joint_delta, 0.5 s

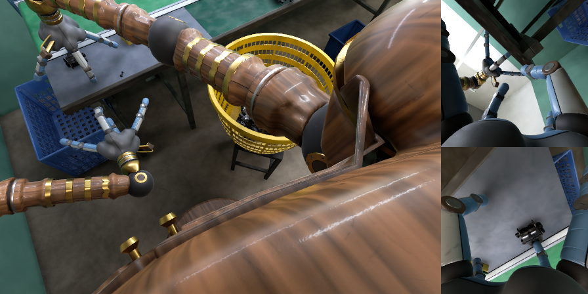R joints -4 72 -52 41 51 -92 29, 891 65 781, 8 10 -99, 99 12 9, 150, tips 0 -83 179, 146 0 158, 0 86 179, -146 0 158. L joints 31 70 -138 122 -38 -108 116, 635 80 759, 100 0 0, 0 0 -100, 45, tips 0 33 179, 146 0 157, 0 -32 179, -146 0 157. Torso joints 160. Camera 87 -32 1381, 34 -23 -91, -56 -83 0

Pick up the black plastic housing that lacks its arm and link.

R511483501558502451535492t500511500i500500500m500501500r500500500 L500500500500500500500501i500500501m500500500r500500501
